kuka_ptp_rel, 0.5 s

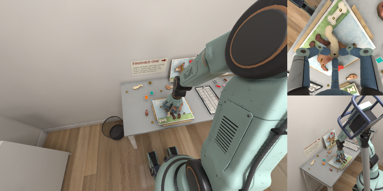R joints 9 12 132 5 27 -27, 324 -54 62, 0 1 -100, 97 24 1, 23, tips 0 -22 133, 17 9 133, -16 9 132. Torso joints 228. Base. Camera 46 194 665, 57 -12 -81, -21 -98 0

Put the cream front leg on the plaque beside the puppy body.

PTP_REL {A1 0.38, A2 0.66, A3 0.02, A4 0.01, A5 -0.62, A6 -0.28}
GRIP(8.6)
SET_middle({middle_x -0.9, middle_y -0.6, middle_z 0.2})
